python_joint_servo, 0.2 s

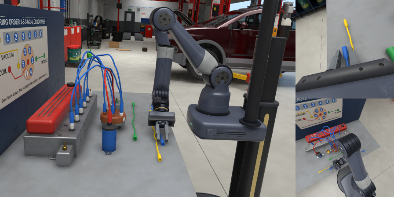R joints -7 55 123 95 55 3, 320 213 842, -1 82 -57, 100 0 0, 23. Torso joints 518. Base. Camera 456 1227 1293, -6 -96 -27, -100 5 6
arm.servo_j([-0.115, 0.957, 2.149, 1.654, 0.956, 0.046])
arm.gripper.move(0.023)
torso.move(0.518)
base.move(0.000, 0.000, 0.000)

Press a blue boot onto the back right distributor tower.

arm.servo_j([-0.126, 0.977, 2.142, 1.676, 0.957, 0.029])
